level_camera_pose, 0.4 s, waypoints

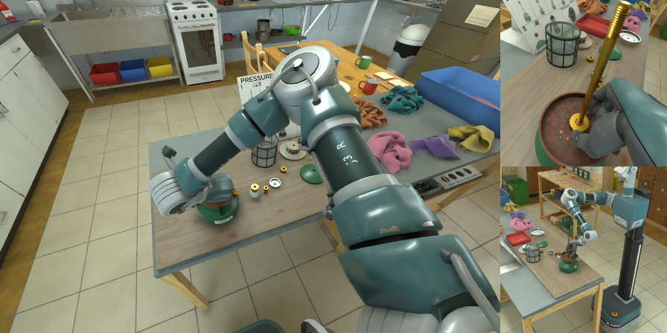R -107 506 362, -18 91 38, 90 0 44, 11, tips 16 29 124, 16 65 125, 6 45 63, -10 43 56, -22 42 51. Base. Head -20 48. Camera 627, 0 74 67, 100 0 0
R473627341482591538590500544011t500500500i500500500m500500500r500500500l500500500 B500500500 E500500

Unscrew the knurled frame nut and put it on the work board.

R474627342459591510525500597000t500514496i502487496m500500501r500499500
